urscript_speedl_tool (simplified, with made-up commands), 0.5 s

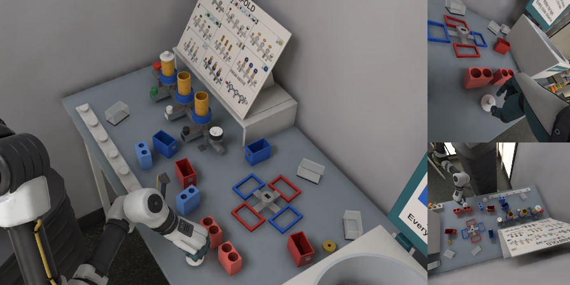R -49 1131 648, 0 100 1, 99 0 -17, 14, tips 15 27 124, 15 68 125, 6 43 74, -10 41 66, -22 39 59. Base. Camera 1186, 0 74 67, 100 0 0

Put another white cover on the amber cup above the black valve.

speedl(in_tool([0.001, 0.002, 0.010, 0.00, -0.02, 0.00]), a=5)
rq_move(218)
set_thumb([0.000, 0.000, 0.000])
set_index([0.000, 0.000, 0.000])
set_middle([0.000, 0.000, 0.000])
set_ring([0.000, 0.000, 0.000])
set_little([0.000, 0.000, 0.000])
set_base([0.000, 0.000, 0.000])
